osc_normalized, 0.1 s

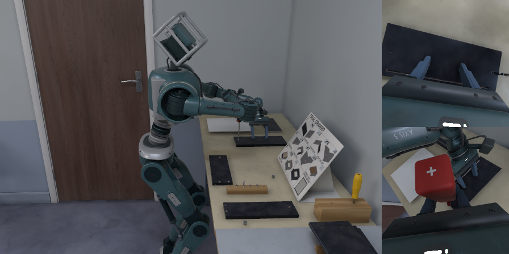R 388 228 183, 40 60 -69, 83 -56 -1, 42. L 519 241 31, 1 -51 -86, -100 -1 0, 70. Base. Camera 79 -1617 829, 1 93 -36, 100 -2 -1

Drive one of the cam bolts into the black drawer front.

[0.000, 0.000, 0.000, 0.000, 0.000, 0.000, 0.42, 0.000, 0.000, 0.000, 0.000, 0.000, 0.000, -0.27, 0.000, 0.000, 0.000]
